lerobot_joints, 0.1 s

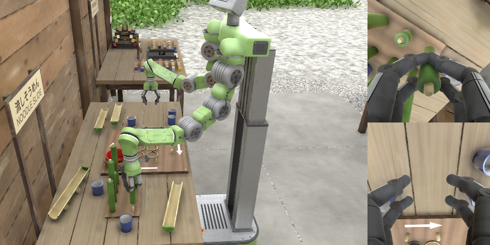R joints 35 -8 62 53 129 136 -86, 440 -450 132, 0 0 -100, -100 0 0, 51, tips 19 -33 147, 18 34 146, -18 34 146, -18 -34 147. L joints 31 17 37 52 50 -134 -41, 521 462 135, 0 1 -100, -50 87 0, 0, tips 20 4 144, 18 -6 145, -18 -4 144, -18 5 144. Torso joints 720. Base. Camera 421 1646 1086, -9 -88 -47, -100 8 3
{"right_j1.pos": 35.2, "right_j2.pos": -7.5, "right_j3.pos": 61.7, "right_j4.pos": 52.6, "right_j5.pos": 129.3, "right_j6.pos": 135.6, "right_j7.pos": -85.7, "right_grip.pos": 41, "right_thumb_x.pos": 18.7, "right_thumb_y.pos": -33.4, "right_thumb_z.pos": 146.6, "right_index_x.pos": 18.4, "right_index_y.pos": 33.8, "right_index_z.pos": 146.2, "right_middle_x.pos": -18.4, "right_middle_y.pos": 33.9, "right_middle_z.pos": 146.3, "right_ring_x.pos": -18.4, "right_ring_y.pos": -33.9, "right_ring_z.pos": 146.5, "left_j1.pos": 31.0, "left_j2.pos": 17.4, "left_j3.pos": 36.9, "left_j4.pos": 51.9, "left_j5.pos": 49.7, "left_j6.pos": -134.3, "left_j7.pos": -41.2, "left_grip.pos": 0, "left_thumb_x.pos": 19.6, "left_thumb_y.pos": 3.5, "left_thumb_z.pos": 144.3, "left_index_x.pos": 18.4, "left_index_y.pos": -5.8, "left_index_z.pos": 144.7, "left_middle_x.pos": -18.4, "left_middle_y.pos": -4.4, "left_middle_z.pos": 144.2, "left_ring_x.pos": -18.4, "left_ring_y.pos": 5.4, "left_ring_z.pos": 144.4, "t1.pos": 720.2, "forward.pos": 0.0, "left.pos": 0.0, "turn_left.pos": 0.0}

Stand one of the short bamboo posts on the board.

{"right_j1.pos": 35.3, "right_j2.pos": -7.6, "right_j3.pos": 61.7, "right_j4.pos": 52.6, "right_j5.pos": 129.3, "right_j6.pos": 135.6, "right_j7.pos": -85.8, "right_grip.pos": 41, "right_thumb_x.pos": 18.7, "right_thumb_y.pos": -33.3, "right_thumb_z.pos": 146.6, "right_index_x.pos": 18.4, "right_index_y.pos": 34.5, "right_index_z.pos": 146.3, "right_middle_x.pos": -18.4, "right_middle_y.pos": 33.6, "right_middle_z.pos": 146.3, "right_ring_x.pos": -18.4, "right_ring_y.pos": -34.2, "right_ring_z.pos": 146.6, "left_j1.pos": 29.3, "left_j2.pos": 9.9, "left_j3.pos": 49.2, "left_j4.pos": 52.5, "left_j5.pos": 57.8, "left_j6.pos": -145.2, "left_j7.pos": -31.5, "left_grip.pos": 0, "left_thumb_x.pos": 18.7, "left_thumb_y.pos": -21.2, "left_thumb_z.pos": 126.9, "left_index_x.pos": 18.4, "left_index_y.pos": 30.9, "left_index_z.pos": 117.0, "left_middle_x.pos": -18.4, "left_middle_y.pos": 30.9, "left_middle_z.pos": 117.8, "left_ring_x.pos": -18.4, "left_ring_y.pos": -30.9, "left_ring_z.pos": 116.8, "t1.pos": 720.1, "forward.pos": -0.2, "left.pos": -0.1, "turn_left.pos": 0.0}
